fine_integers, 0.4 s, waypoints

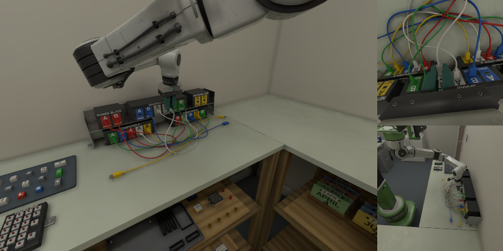R 868 -58 139, 20 0 -98, -1 100 0, 15. Base. Camera 167 245 419, 78 -44 -45, -51 -86 -3
86758,-5793,13883,-179,29360,3,1470,0,0,0

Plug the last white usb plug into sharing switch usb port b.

88667,-5997,12585,-148,29316,-37,9,-9,13,2
